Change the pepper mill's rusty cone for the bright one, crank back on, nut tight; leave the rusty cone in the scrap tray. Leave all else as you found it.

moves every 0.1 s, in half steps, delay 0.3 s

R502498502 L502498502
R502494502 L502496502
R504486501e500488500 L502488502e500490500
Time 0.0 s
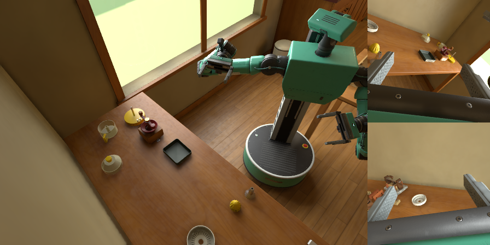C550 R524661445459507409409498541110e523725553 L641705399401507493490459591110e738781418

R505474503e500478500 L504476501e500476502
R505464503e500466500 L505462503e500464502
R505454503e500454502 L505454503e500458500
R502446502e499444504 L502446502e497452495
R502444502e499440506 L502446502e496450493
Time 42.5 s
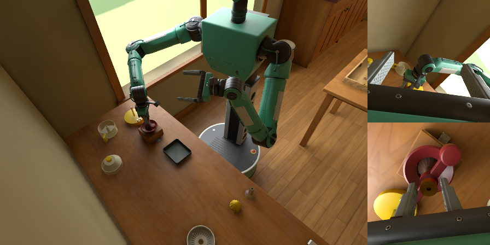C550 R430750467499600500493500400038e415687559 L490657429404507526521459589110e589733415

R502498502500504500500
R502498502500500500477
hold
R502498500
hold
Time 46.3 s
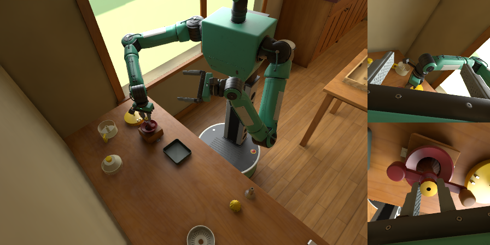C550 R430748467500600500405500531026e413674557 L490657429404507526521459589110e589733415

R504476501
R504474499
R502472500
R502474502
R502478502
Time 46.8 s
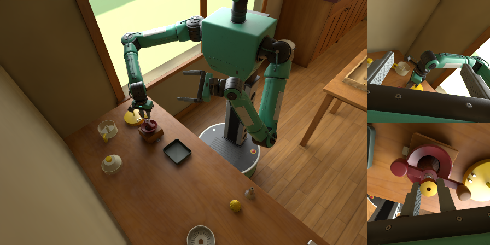C550 R430743467500600500405500531026e413673557 L490657429404507526521459589110e589733415

R502486502
hold
hold
R488498494500508500500
R471498488500518500500
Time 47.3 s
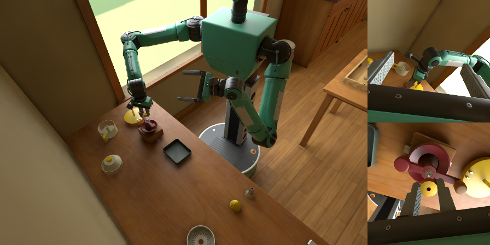C550 R430738467500600500405500531026e412671558 L490657429404507526521459589110e589733415

R453496482500528502500
R441496476500534502500
R435496476500536500500
R435496474498538500500e501496475
R435496474498538502500
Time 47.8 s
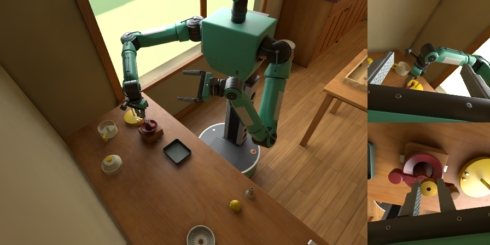C550 R422738464499600500411499545026e412671556 L490657429404507526520459589110e589733415

R437496475500538502500
R441500476500538502500
R444506478498538502500
R449512481498538502500
R453516484500538502500
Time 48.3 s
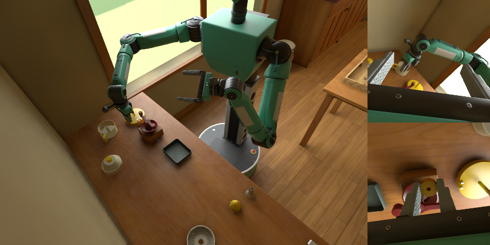C550 R405738457500600500432500573026e413671550 L490657429404507526520459589110e588733415

R460522484500538502500
R464528486498538502500
R469532489498538502500e509514467
R473534490498538500500e509512467
R480540492500538500500
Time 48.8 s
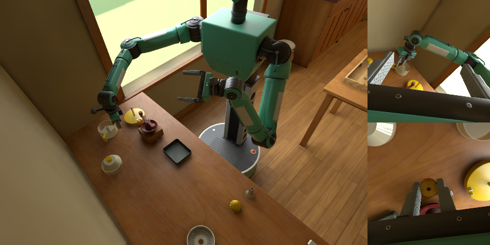C550 R391743452500600500461500592026e414674542 L490657429404507526520459589110e588733415

R484546493500538502500
R488548494500538502500
R491552498498538502500
R496558499498538500500
R500562502498538500500
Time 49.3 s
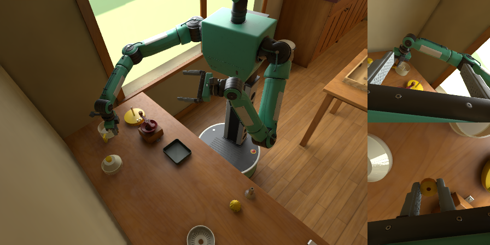C550 R385754449500600500496500600026e417678535 L490657429404507526520459589110e589733415

R502564502500536502500
R502566502500536502500
R502560502500534500500
R502552502498530500500e519526473
R502536502498518502500
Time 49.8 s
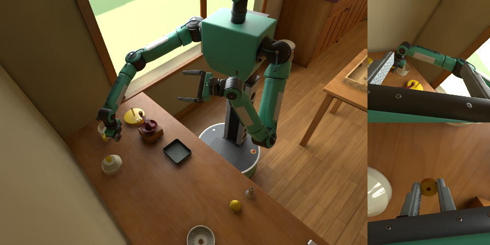C550 R383771448499600500530500595026e420687530 L490657429404507526520459589110e589733415

R502522502500508502500
R502516502500502500500
R502514502
hold
hold
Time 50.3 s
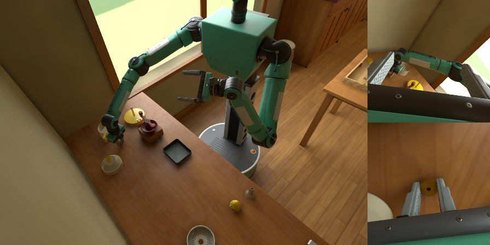C550 R383783449499600500547500588026e424693526 L490657429404507526521459589110e589733415

hold
R504502501500500500518
hold
hold
hold
R502492502500500500504
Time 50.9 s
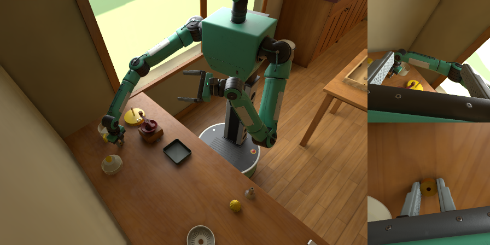C550 R383784449500600500547500588032e424694525 L490657429404507526521459589110e589733415

R502482502500508500500
R502470502500518500500
R502460502500526500500
R502454502500532500500
R502456502500536498500
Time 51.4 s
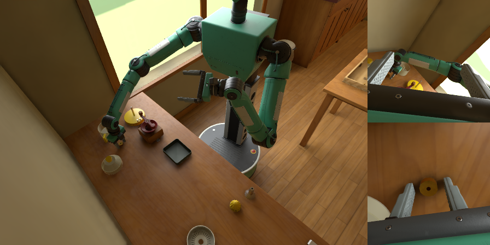C550 R383784448500600500548500588048e424694526 L490657429404507526521459589110e589733415

R504460499499538496500
R506464501499538494500
R504464501499538494500
R504464501501538494500e497484497
R504462499498538492500e495480495
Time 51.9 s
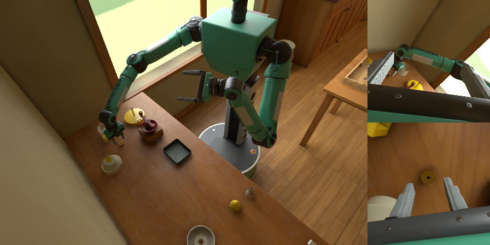C550 R383774448501600500570500571048e421690529 L490657429404507526521459589110e589733415

R504462499499538494500e496486499
R504464501501538494500
R504464501501538494500
R504464499499538494500
R504464499499536494500
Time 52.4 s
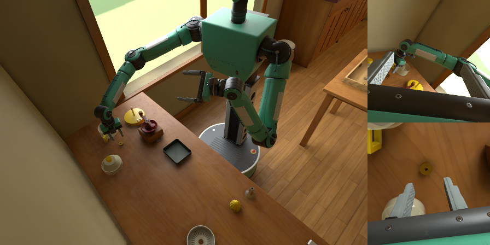C550 R384764448507600497592495540048e419685531 L490657429404507526521459589110e589733415

R504464501499536494500
R504464501499538494500
R504464499499538494500
R504464499499538494500e497486503
R504462499499538494500e495480503
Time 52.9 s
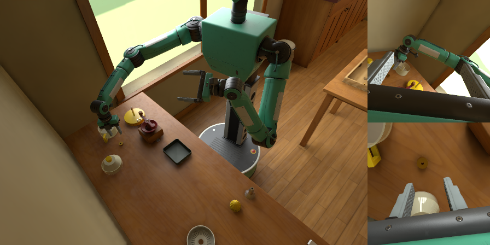C550 R384755448511599494599489506048e418683534 L490657429404507526521459589110e589733415

R504462499499538494500e495484503
R504464499501538494500
R502464500501538494500
R502464500499538494500
R504466499499534494500
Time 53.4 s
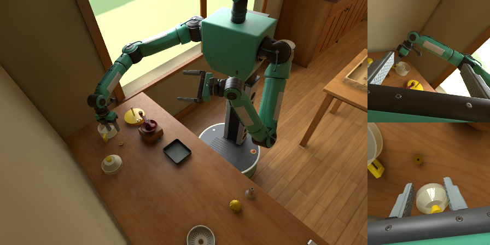C550 R384746448514598488594483471048e416679538 L490657429404507526521459589110e589733415

R504470499499530494500
R504480499499518496500
hold
hold
R502498502
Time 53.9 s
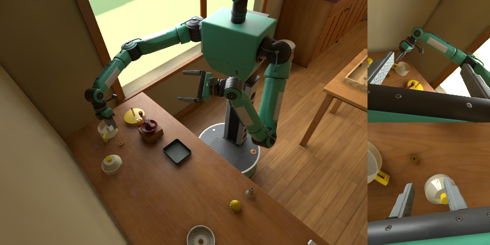C550 R385737447515597483579478443048e415676541 L490657429404507526521459589110e589733415

R505498503500502500500
R516498507502512498500
R527498512503524493500
R536498514504530491500
R540500516506532488500
R542500515506534488500
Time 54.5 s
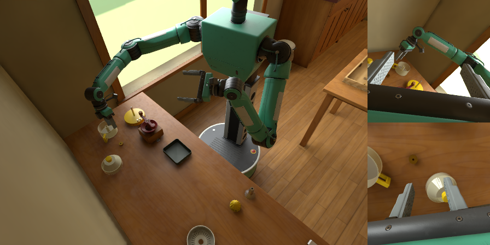C550 R386737448516597483575477438048e414676543 L490657429404507526521459589110e589733415

R543498517506536488500e497496523
R541498518504536489500
R541498518503536487500
R541500518505534487500
R540498516506534488500
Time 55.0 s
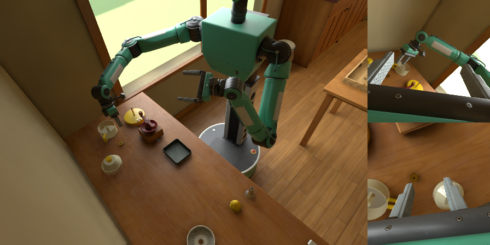C550 R395737452520596482550474418048e413676550 L490657429404507526521459589110e589733415

R542498515506534488500
R542498515506536488500
R540498516503536487500
R540498516503534487500
R540500516506534488500
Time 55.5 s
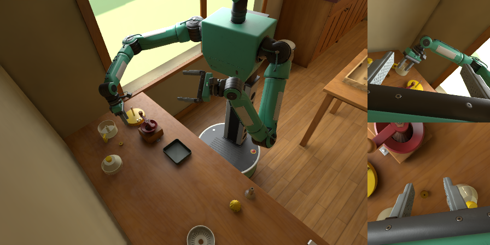C550 R405737456524595479518475405048e413677558 L490657429404507526521459589110e589733415

R542500515506534488500
R540498516506534488500e501494522
R540498516506534488500
R538500514504536489500
R538504514503536487500
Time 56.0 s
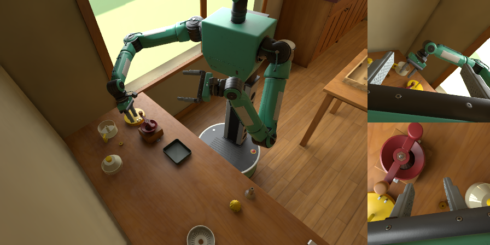C550 R415738460527593475484479404048e413678566 L490657429404507526521459589110e589733415

R534504513505534487500
R531508511506534488500
R529514510506532488500
R525522509504530489500
R523536509506528488500
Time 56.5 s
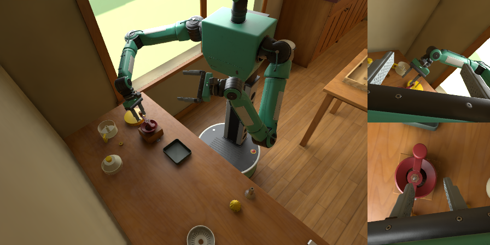C550 R424739463528591470455486412048e414677573 L490657429404507526521459589110e589733415

R520548508506526488500
R513548503504518491500
R506540501501510496500e500510492
R502530500
R502518500500502500500
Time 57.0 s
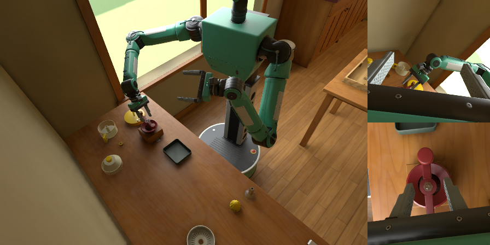C550 R430747466530590467429497429048e415680576 L490657429404507526521459589110e589733415

R502510502
R502504502
hold
hold
R502498502500500500472
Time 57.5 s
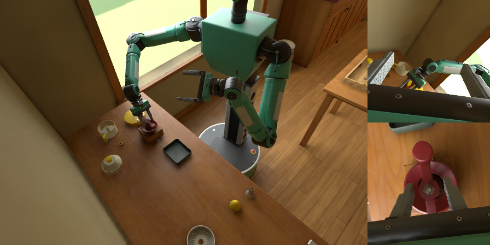C550 R431755466530589466426500433048e415682575 L490657429404507526520459589110e589733415

hold
hold
hold
hold
hold
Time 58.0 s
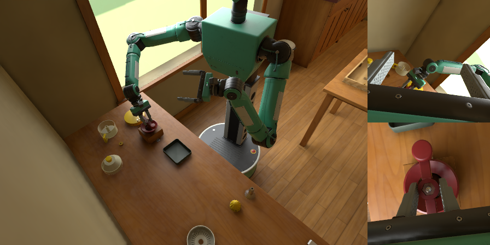C550 R430755466530589466426500433034e415682575 L490657429404507526521459589110e589733415

hold
R504496499
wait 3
R502490500 L495510507500500498460
R502482500 L485526514497500495460
R504478499 L470546523493498489460
R504478499 L459560530493498485472
R502468500 L451574538490498482500
R500458502 L446582541489498480500
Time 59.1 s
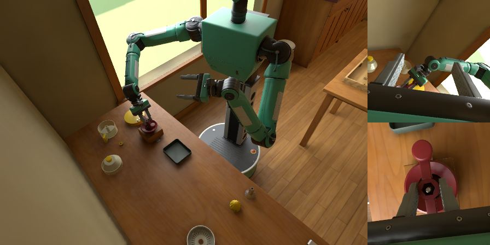C550 R431753466530589466426500433034e415682575 L487661431404510525519459589070e588734416

R498446509500500502500 L446584541489498480500e473512527
R491442523500502508500 L446584541489498480500e469510527
R470452550496504519500 L446584541489498480500e469508525
R452466576494506530500 L446584541489498480500e466504524
R442476591495506534500 L446582543489500478500e464502524
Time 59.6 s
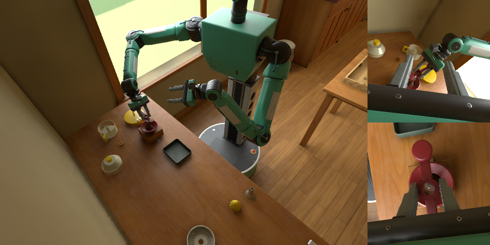C550 R430743467529589466426499433034e415679577 L473682440407529522511465593050e583736421

R439480594496506536500 L446582541489498478500
R439482596494506536500 L447584538486498474500
R441482593494508536500 L449584536483498469500
R444482588495508534500 L449582536482496467500
R450484579496506530500 L451582538482496467500
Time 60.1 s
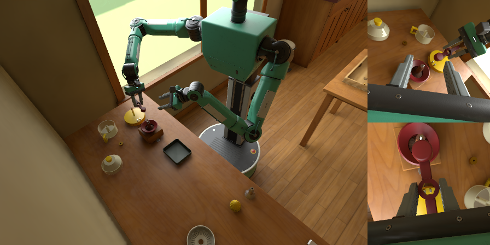C550 R415736488501592461426475438034e420670598 L457705451414549517503473596050e574738428

R462488560497504523500 L451582538482498467500
R476490540497502515500 L451580538482498467500e429452504
R490492519 L454576535485498469500e428434489
R499496506500502502500 L461566527486498472500e432428489
L474550520489498480500e445438494
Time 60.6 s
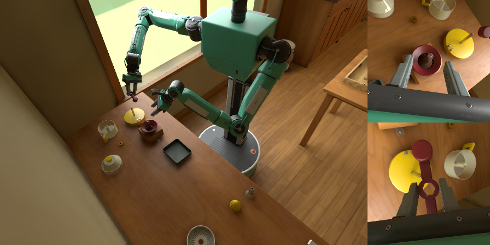C550 R402733507476587458432454443034e431662619 L444725460431572507496487599050e558732433

L485532514493498485500e460452497
L494512510e477474499
L501500504
R504496499 L504498501500500500500
hold
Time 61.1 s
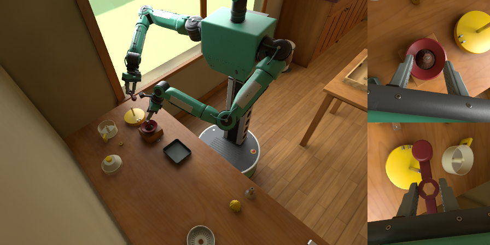C550 R401733510473587458432452444034e432661621 L433742467450586496492500600050e543717431

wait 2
L504496501
hold
L504496501
L504496501
hold
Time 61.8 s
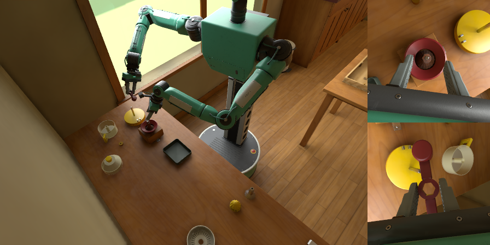C550 R401733510473587458432452444034e432661621 L433742467450587496492500600050e542715431

hold
L500510500e498496498
L498524498e497492495
L493542497e499492494
L491554496e499502504
L491556496e501510512
L491550498
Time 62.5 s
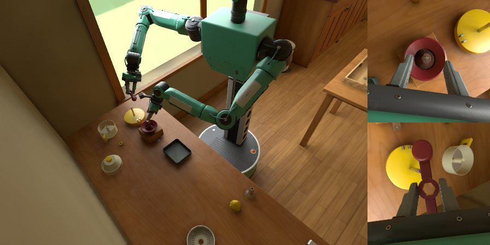C550 R401733510473587458432452444034e432661621 L433745467450587496492500600050e542715430

L494538499
L496530501
L498524500500500502500
L498518500
L500510498
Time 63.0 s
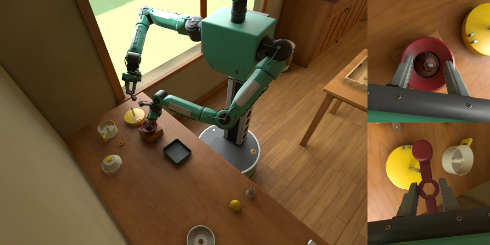C550 R401733510473587458432452444034e432661621 L430758466450587496492500600050e542717432

L502504500
hold
hold
L502496500500500500462
hold
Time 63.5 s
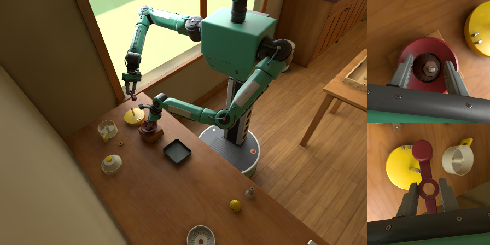C550 R401733510473587458432452444034e432661621 L429763466450586496492500600050e542718433

hold
hold
hold
hold
hold
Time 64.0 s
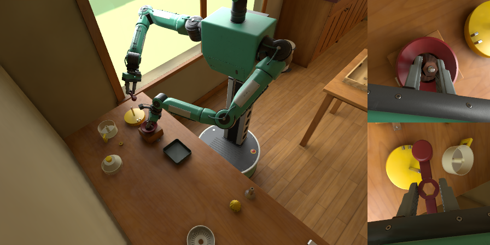C550 R401733510473587458432452444034e432661621 L429763466450586496492500600022e542718433

hold
L504492499
L504484499
L504472499
L504464499
L504456499
L504452501
L504448499
L504448499
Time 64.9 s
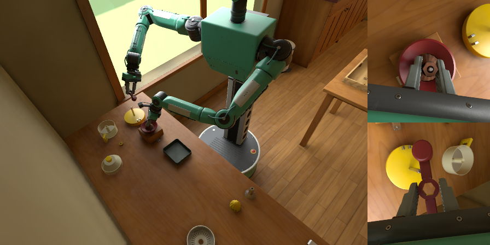C550 R401733510473587458432452444034e432661621 L429759466450586496492500600022e542716432

L504448501
L504448501
L506446501
L509446496
L526454478500496500500
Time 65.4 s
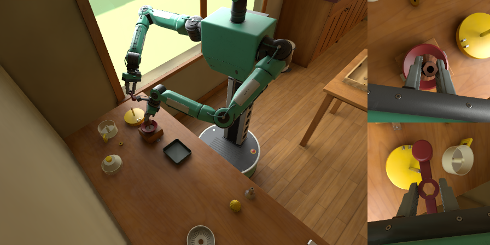C550 R401733510473587458432452444034e432661621 L429746466450586496492500600022e540712430

L548468458500490500500
L567496440500486500500e552522458
L577522432500486500500
L580536427500484500500
L580536427500484500500
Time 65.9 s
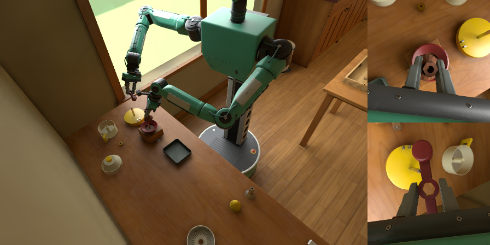C550 R401733510473587458432452444034e432661621 L434735462450586494489500599022e542708424

L580536429500484500500
L579536431500484500500
L575542432500484500500
L570550435500484500500
L553558453500488500500
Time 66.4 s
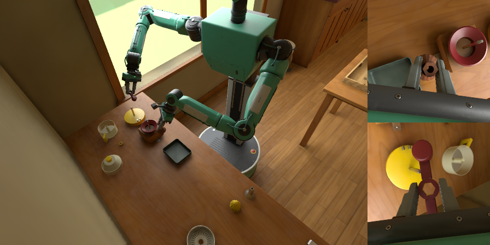C550 R401733510473587458432452444034e433661621 L454743443451586487475500597022e563716412

L533562472
L516554488
L507534494
L504516499
hold
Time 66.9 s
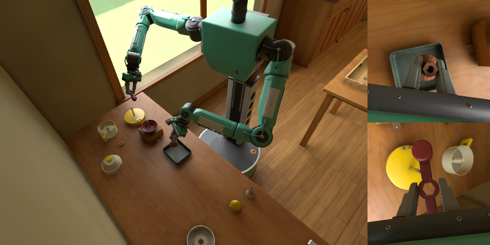C550 R401732510473587458432452444034e433661621 L469756430453586482464500593022e581723408

hold
hold
L504506501
L506518501
L508534500
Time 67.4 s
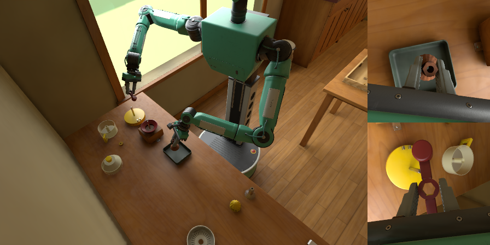C550 R401733510473587458432452444034e433661621 L470763428453586482464500593022e583724409

L510542498
L508542498
L506534499
L506524501
L504518501
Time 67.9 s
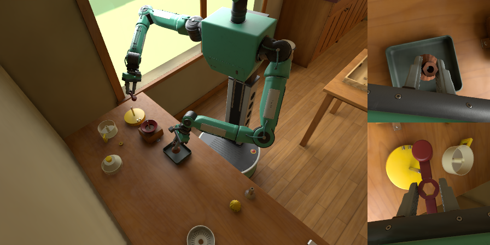C550 R401733510473587458432452444034e433661621 L471771428453586482464500593022e585727410

L504512501
L502510502
hold
hold
hold
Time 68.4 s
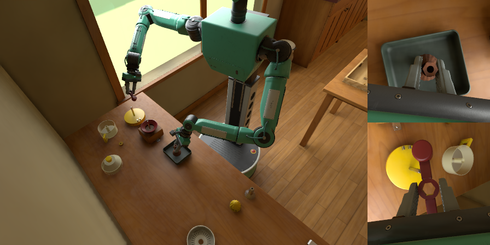C550 R401733510473587458432452444034e433661621 L472777428453586482464500593022e586729412

hold
L502502500500498500524
hold
hold
L504496501
L504494501500500500504
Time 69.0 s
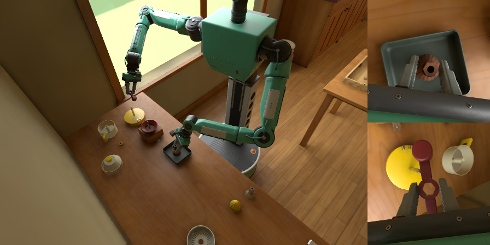C550 R401733510473587458432452444034e432661621 L471777428453587482464500593044e586729412

L506484501
L509472502
L515454503
L522442499
L538436485500492502500
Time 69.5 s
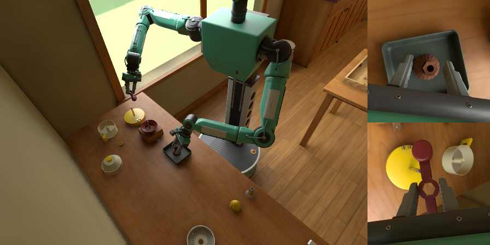C550 R401733510473587458432452444034e433661621 L472775428453587482464500593050e586729412

L552440468500484500538
L568444454500476500500
L580450443500474500500
L588466437500472500500
L592480434500474500500
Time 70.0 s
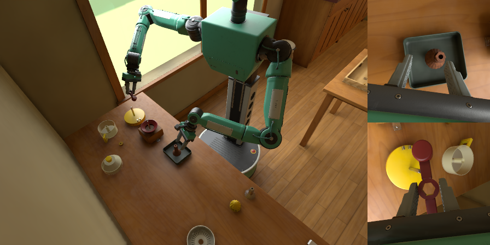C550 R401733510473587458432452444034e433661621 L481760424454586478457500590064e591725407

L594492434500474500500
L595496432500474500500
L596500433500474500500e588474489
L594500434500476500500
L594500434500476500500
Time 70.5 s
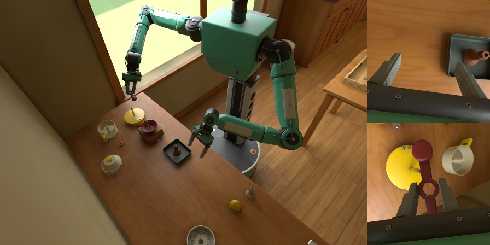C550 R401733510473587458432452444034e433661621 L504754408461586468436500577088e612722402

L594500434500474500500
L595502432500474498500
L594506434500474500500
L594512434500476500500
L594516436500476500500e572456511
